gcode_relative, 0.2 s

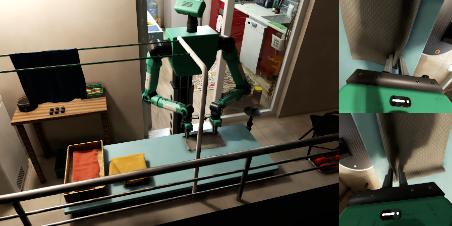R 354 -99 814, 13 0 -99, 99 -1 13, 16. L 365 109 814, 13 0 -99, -99 2 -13, 17. Base. Camera 1685 -582 2013, -79 21 -58, 25 97 1

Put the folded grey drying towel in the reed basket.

T1 G91 G1 X2.1 Y-0.3 Z-0.4 A0.1 B-0.1 C0.0 S14.0
T2 G91 G1 X1.7 Y0.2 Z-0.3 A0.0 B0.0 C0.0 S14.5
